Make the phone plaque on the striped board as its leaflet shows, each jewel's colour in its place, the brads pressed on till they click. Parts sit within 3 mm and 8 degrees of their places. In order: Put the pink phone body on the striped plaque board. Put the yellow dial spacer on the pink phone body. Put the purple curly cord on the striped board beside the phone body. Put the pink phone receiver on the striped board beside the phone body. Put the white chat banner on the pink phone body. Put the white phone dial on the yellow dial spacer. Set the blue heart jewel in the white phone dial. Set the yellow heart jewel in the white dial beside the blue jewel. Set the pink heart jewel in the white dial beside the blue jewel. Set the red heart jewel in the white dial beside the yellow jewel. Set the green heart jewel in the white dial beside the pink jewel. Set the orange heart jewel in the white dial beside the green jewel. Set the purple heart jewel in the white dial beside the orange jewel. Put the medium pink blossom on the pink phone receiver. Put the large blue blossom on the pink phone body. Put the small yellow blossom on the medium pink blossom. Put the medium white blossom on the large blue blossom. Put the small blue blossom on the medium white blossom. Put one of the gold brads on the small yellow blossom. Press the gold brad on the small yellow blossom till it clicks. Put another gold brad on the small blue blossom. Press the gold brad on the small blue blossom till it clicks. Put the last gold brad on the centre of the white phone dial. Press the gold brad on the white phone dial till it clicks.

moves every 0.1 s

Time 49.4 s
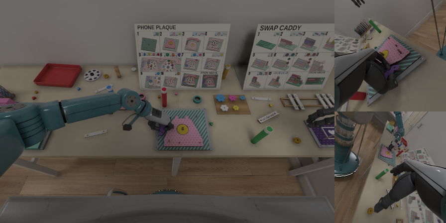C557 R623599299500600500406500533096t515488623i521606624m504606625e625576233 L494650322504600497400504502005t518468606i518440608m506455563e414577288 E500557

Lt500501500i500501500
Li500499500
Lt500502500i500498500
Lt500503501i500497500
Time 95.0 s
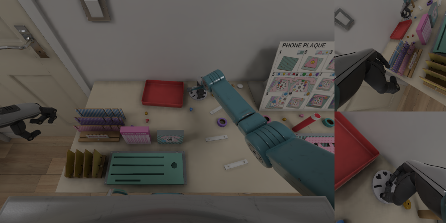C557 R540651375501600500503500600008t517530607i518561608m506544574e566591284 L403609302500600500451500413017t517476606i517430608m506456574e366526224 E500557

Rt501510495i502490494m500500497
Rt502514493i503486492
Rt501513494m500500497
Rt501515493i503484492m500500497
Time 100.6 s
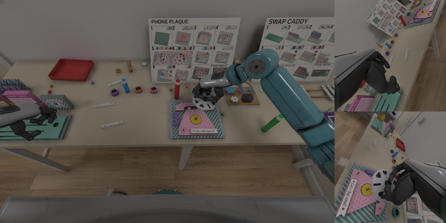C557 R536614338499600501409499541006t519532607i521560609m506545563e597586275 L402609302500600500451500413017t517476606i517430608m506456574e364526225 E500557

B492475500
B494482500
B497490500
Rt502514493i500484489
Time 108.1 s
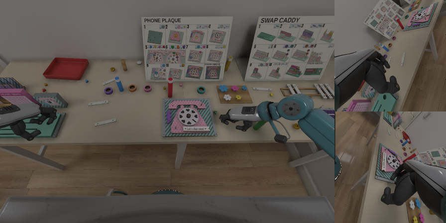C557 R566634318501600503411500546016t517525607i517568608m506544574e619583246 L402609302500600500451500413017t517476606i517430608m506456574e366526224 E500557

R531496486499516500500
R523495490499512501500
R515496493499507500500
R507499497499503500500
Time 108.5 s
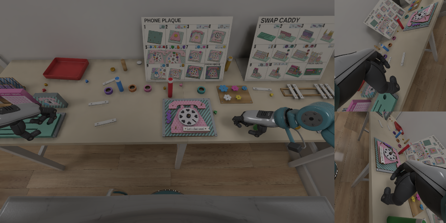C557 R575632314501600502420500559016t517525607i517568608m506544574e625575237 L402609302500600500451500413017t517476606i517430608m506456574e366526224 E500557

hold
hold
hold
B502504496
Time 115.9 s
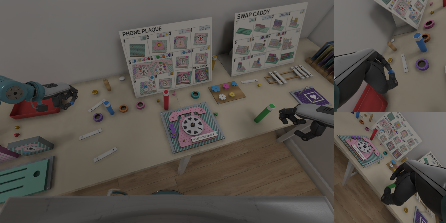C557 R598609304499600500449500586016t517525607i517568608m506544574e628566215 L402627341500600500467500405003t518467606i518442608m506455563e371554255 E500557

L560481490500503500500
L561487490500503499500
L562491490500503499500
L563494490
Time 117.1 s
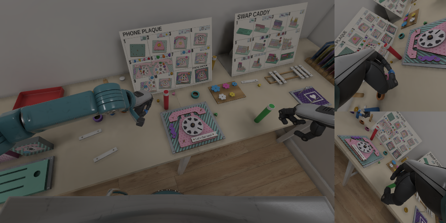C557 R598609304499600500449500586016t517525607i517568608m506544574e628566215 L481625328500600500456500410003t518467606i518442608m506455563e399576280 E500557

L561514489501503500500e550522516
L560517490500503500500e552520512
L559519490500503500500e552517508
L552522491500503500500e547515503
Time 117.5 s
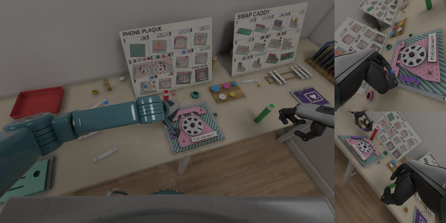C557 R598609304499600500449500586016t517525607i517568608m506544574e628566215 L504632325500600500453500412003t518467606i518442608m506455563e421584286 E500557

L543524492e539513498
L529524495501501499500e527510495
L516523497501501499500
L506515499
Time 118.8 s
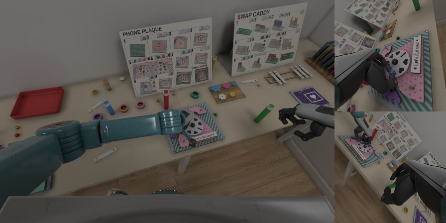C557 R598609304499600500449500586016t517525607i517568608m506544574e628566215 L518645323500600501448501414003t518467606i518442608m506455563e435589284 E500557

L500504500
hold
hold
hold
Lt500497499i501504498
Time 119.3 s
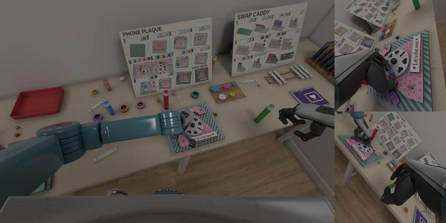C557 R598609304499600500449500586016t517525607i517568608m506544574e628566215 L518646323500600501448501414003t518467606i518442608m506455563e435590284 E500557

Lt500499500i500501500
Lt500501500i500499500
Lt500502500i500498500
Lt500503501i500498499
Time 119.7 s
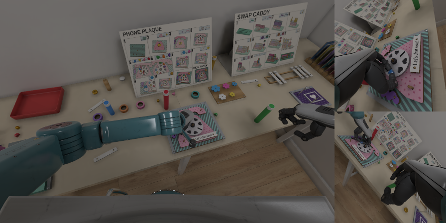C557 R598609304499600500449500586016t517525607i517568608m506544574e628566215 L518646323500600501448501414006t518468607i518440609m506455563e435590284 E500557

Lt500503501i500497499
Lt500503500i499497500
Lt500501499i499496500m500501505
Lm500502507
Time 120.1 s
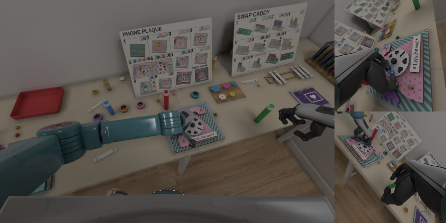C557 R598609304499600500449500586016t517525607i517568608m506544574e628566215 L518646323500600501448501414010t518471607i518436608m506456566e435590284 E500557

Lm500502508
L500498500t499499500m500500506
L500493500m500499504
L500488501500502500500t499502500i500498500
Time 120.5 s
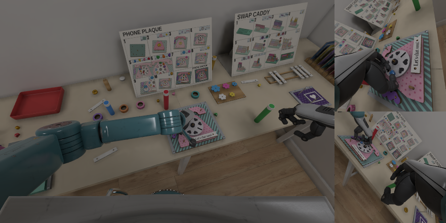C557 R598609304499600500449500586016t517525607i517568608m506544574e628566215 L518645323500600501448501414009t518470607i517435608m506457573e435590284 E500557

L499485503500508500500
L498484506500515500500m500500501
L497485508500522500500
L497487509500527500500t500501500
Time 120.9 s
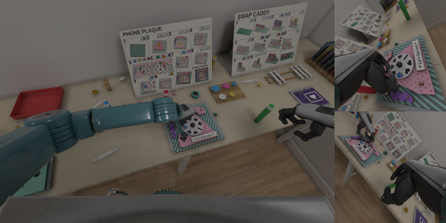C557 R598609304499600500449500586016t517525607i517568608m506544574e628566215 L518639325500600501432501427013t517473606i517433608m506457574e430584288 E500557

L496488509499527500500
L497488508499523500500
L498489507500518500500e496479514
L499491505500512500500e498484510
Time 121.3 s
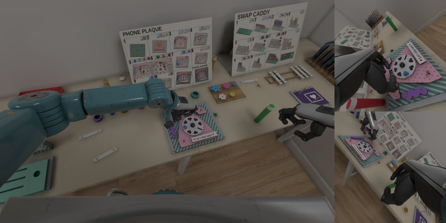C557 R598608304499600500449500586016t517525607i517568608m506544574e628566215 L517633329500600501410500456013t517473606i517433608m506457574e427574295 E500557

L499495502
hold
hold
hold
B501498500
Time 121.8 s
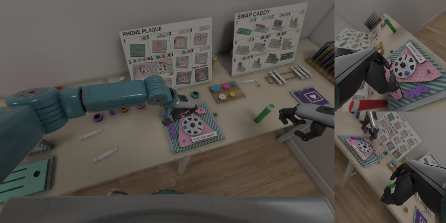C557 R598609304499600500449500586016t517525607i517568608m506544574e628566215 L516632329500600500409500458013t517473606i517433608m506457574e427572296 E500557

B503490500
B508479500
L502500501500501500500 B513467500
B517457500
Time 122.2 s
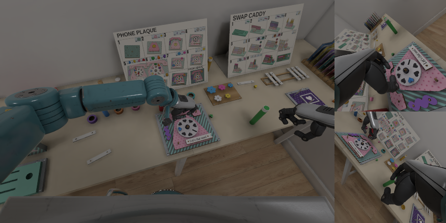C557 R598608304499600500449500586016t517525607i517568608m506544574e631566216 L517632329500600500409501458013t517473606i517433608m506457574e430572297 E500557

L501501501 B519449500
B521445500
B522443500
B522443500
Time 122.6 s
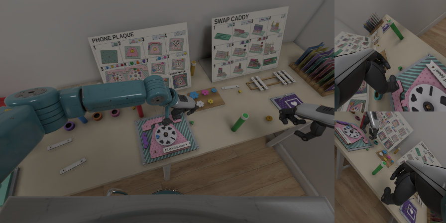C557 R598609304499600500449500586016t517525607i517568608m506544574e628566215 L516632329500600500409501459013t517473606i517433608m506457574e427572296 E500557

B521446500
B518453500
B515462500
B511472500
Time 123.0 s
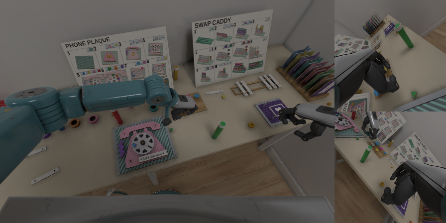C557 R597609304499600500449500586016t517525607i517568608m506544574e628566215 L516632329500600500409500459013t517473606i517433608m506457574e426572296 E500557

B506483500
B503493500
B505493500
B511484500
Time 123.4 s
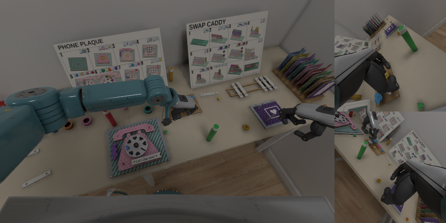C557 R598609304499600500449500586016t517525607i517568608m506544574e629566215 L516632329500600500409500459013t517473606i517433608m506457574e427572296 E500557

B518473500
B525463500
B530456499
B533451499
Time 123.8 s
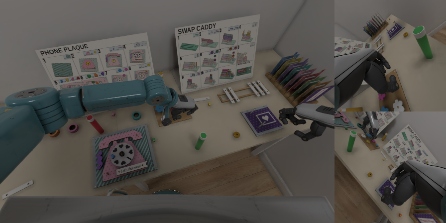C557 R598608304499600500449500586016t517525607i517568608m506544574e628566215 L517632329501600500409501459013t517473606i517433608m506457574e427572296 E500557

B535448500
B535448500
B533451499
B531455499
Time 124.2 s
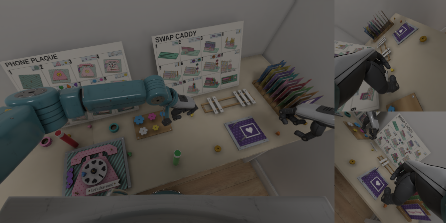C558 R598609303499600500449500586016t517525607i517568608m506544574e628566214 L516632329500600500409500459013t517473606i517433608m506457574e426572295 E500557

B527461500
B521469500
B514478500
B507489500
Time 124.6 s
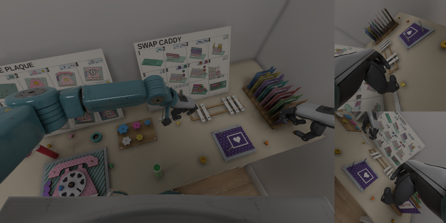C558 R597609303499600500449500586016t517525607i517568608m506544574e628566215 L516632329500600500409500459013t517473606i517433608m506457574e427572296 E500557

hold
hold
hold
hold
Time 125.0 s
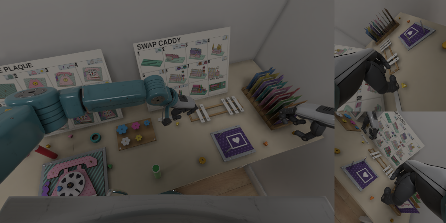C557 R598608304499600500449500586016t517525607i517568608m506544574e628566215 L517632329500600500409501459013t517473606i517433608m506457574e427572296 E500557

hold
hold
R500500500
hold
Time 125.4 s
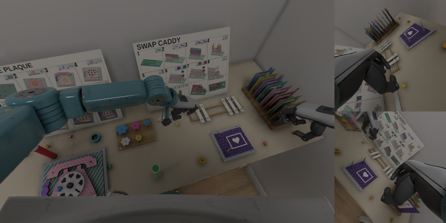C557 R598609304499600500449500586016t517525607i517568608m506544574e628566215 L516632329500600500409501459013t517473606i517433608m506457574e427572296 E500557

hold
hold
L496503501500504500500
L491506501500508500500
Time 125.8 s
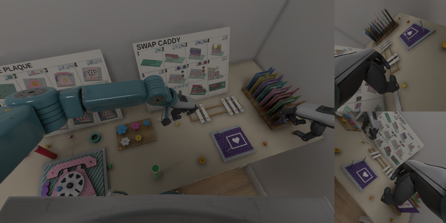C557 R598609304499600500449500586016t517525607i517568608m506544574e628566215 L516633329500600500408501461013t517473606i517433608m506457574e427572296 E500557

L486511502500512500500
L485513502500514500500
L488515502500512500500
L491515501500508500500
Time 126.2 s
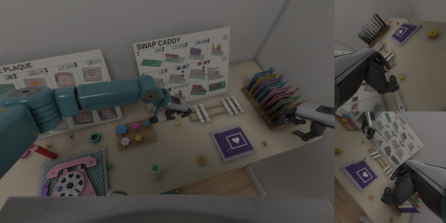C557 R598609304499600500449500586016t517525607i517568608m506544574e628566215 L510638330500600501403500477013t517473606i517433608m506457574e424572295 E500557

L496510500500504500500
L498503500
hold
hold
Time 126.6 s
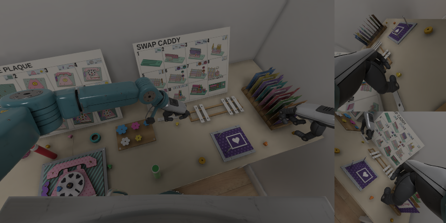C557 R598609304499600500449500586016t517525607i517568608m506544574e628566215 L509640330500600501402501481013t517473606i517433608m506457574e424573295 E500557

L502504501500499500500
L505507502500498500500
L506509502500498500500
L505509502500498500500
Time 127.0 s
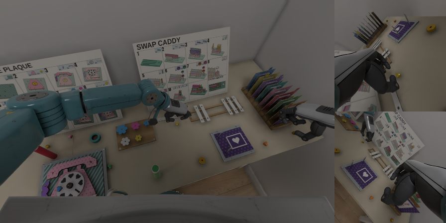C557 R598609304499600500449500586016t517525607i517568608m506544574e628566215 L511643330500600500402500479013t517473606i517433608m506457574e426574295 E500557

L503512501
L501515501
L500515500
L500512500
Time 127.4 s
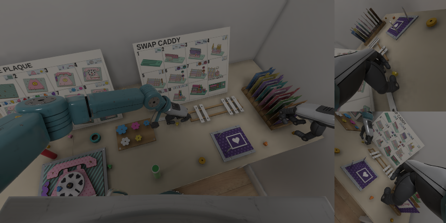C557 R598609304499600500449500586016t517525607i517568608m506544574e628566215 L511649331500600500402500478013t517473606i517433608m506457574e429577293 E500557

L500509500
L500506500
L500503500
L500502500
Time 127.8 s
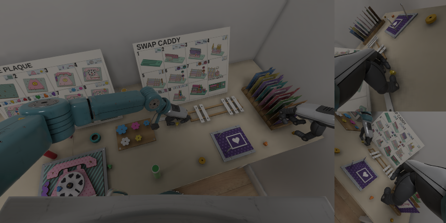C557 R598609304499600500449500586016t517525607i517568608m506544574e628566215 L511651331500600500402500478013t517473606i517433608m506457574e430578293 E500557

hold
Lt500495500i500506500
hold
hold
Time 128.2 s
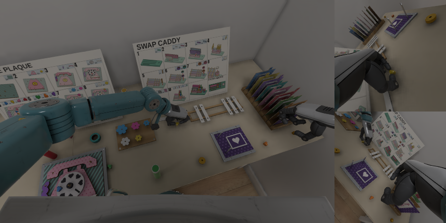C557 R598609304499600500449500586016t517525607i517568608m506544574e628566215 L511652331500600500402500478007t517469607i518438608m506457574e430578293 E500557

Li501506500
Lt500498500i501506500
Lt500498500i501506500
Lt500501499i500501498
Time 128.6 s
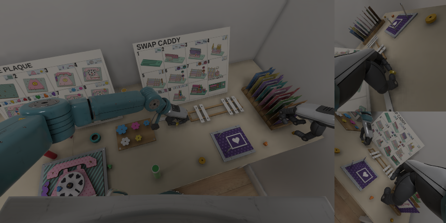C557 R598609304499600500449500586016t517525607i517568608m506544574e628566215 L511652331500600500402500478004t517468607i519443609m506457574e430578293 E500557

Lt501498498i501502497m500500498
Lt501495497i501504496m500500497
Lm500500497
Lt500495498i500506498m500500497
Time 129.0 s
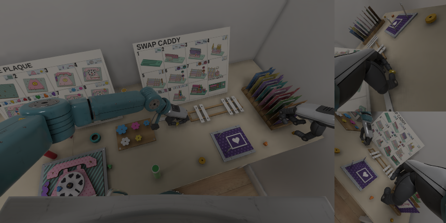C557 R598609304499600500449500586016t517525607i517568608m506544574e628566215 L511652331500600500402500478003t518467606i519442607m506456572e430578293 E500557

Lm500500497
Lm500500497
Li501507497m500500497
hold
L500497500m500500497
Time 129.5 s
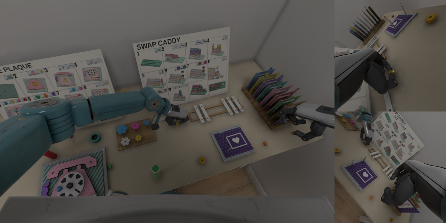C557 R598609304499600500449500586016t517525607i517568608m506544574e628566215 L511652331500600500402500478002t518467606i518442608m507456567e430578293 E500557

L500492500
L497486498500501500500m500500497
L492480494500503500500e485488505
L484478489500507500500
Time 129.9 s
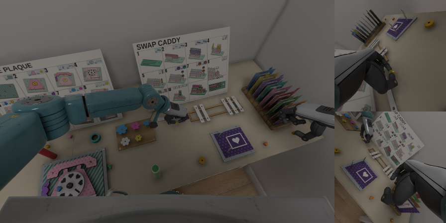C557 R598609304499600500449500586016t517525607i517568608m506544574e628566215 L510646329500600501402501480002t518467606i518442609m507456564e426575294 E500557

L474480481500511500500m500499499
L465485475499515500500
L460489471499517500500
L459492470499518500500
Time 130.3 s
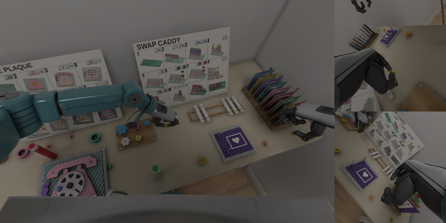C557 R598609304499600500449500586016t517525607i517568608m506544574e628566215 L496639320501600501400501500003t518467606i518442609m507455563e411571291 E500557

L458495469499518500500
L458497469499518500500
L458497469499519500500e468490483
L457498469500519500500e470488482
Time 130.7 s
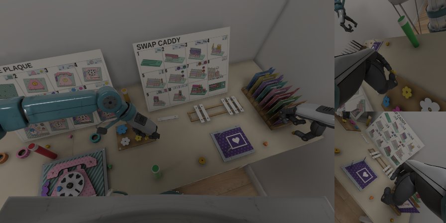C557 R598609304499600500449500586016t517525607i517568608m506544574e628566215 L479637306501600501403501526003t518467606i518442609m507455563e396567283 E500557

L457498469500518500500
L457499469499518500500
L458499469499519501500
L458499469499519501500
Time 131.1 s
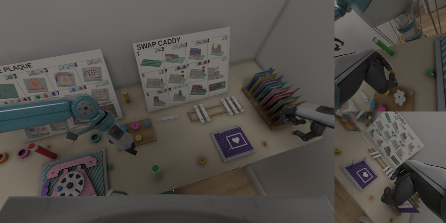C557 R598609304499600500449500586016t517525607i517568608m506544574e628566215 L461636293501600501414500550003t518467606i518442609m507455563e385563274 E500557

L457500469499518500500
L457500469499518500500
L458500469499519500500
L458500470499519500500
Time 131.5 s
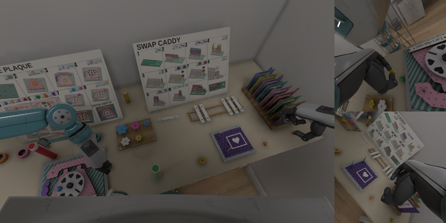C557 R598609304499600500449500586016t517525607i517568608m506544574e628566215 L443636280502600500430501572003t518467606i518442609m507455563e376558263 E500557

L458501470500518501500
L458502469500518501500
L458503469499518501500
L461504472499517500500
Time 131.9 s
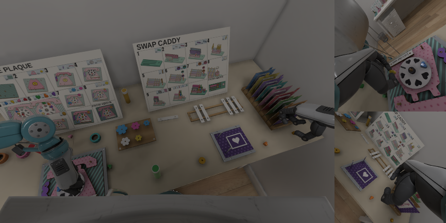C557 R598609304499600500449500586016t517525607i517568608m506544574e628566215 L425637267501600500452500588003t518467606i518442609m507455563e370552252 E500557

L466506475500515500500
L473510481500511501500
L482513487499507501500
L490512493499504500500
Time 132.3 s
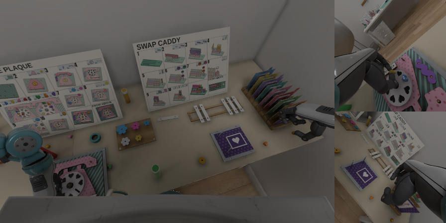C557 R598609304499600500449500586016t517525607i517568608m506544574e628566215 L413640258501600499467501594003t518467606i518442609m507455563e368550246 E500557

L496506497500502500500
hold
hold
hold
L501501501
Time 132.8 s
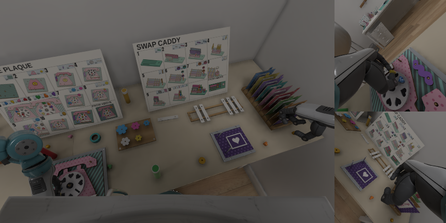C557 R598609304499600500449500586016t517525607i517568608m506544574e628566215 L412642257501600499469501595003t518467606i518442609m507455563e368550245 E500557

L502503501
L502505500
L501506500
L500506500
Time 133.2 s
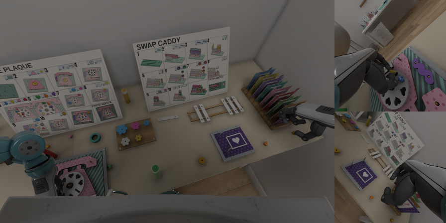C557 R598609304499600500449500586016t517525607i517568608m506544574e628566215 L413643257501600499469501595003t518467606i518442609m507455563e368551247 E500557

L500506500
L500505500e501500505
L500504500
hold
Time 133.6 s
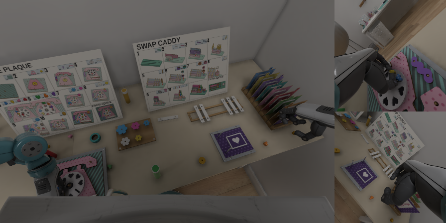C557 R598608304499600500449500586016t517525607i517568608m506544574e628566215 L413646257501600499469501595003t518467606i518442609m507455563e369552248 E500557

hold
hold
Lt500498499i501504498
Lt500500499i500501500
Lt500501500i500499500
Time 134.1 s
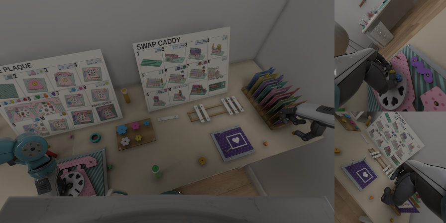C557 R598608304499600500449500586016t517525607i517568608m506544574e628566215 L413646257501600499469501595004t518467606i518442609m507455563e369552248 E500557

Lt500502500i500498500
Lt500503500i500498499
Lt500503500i500497499
Lt500505502i499497500
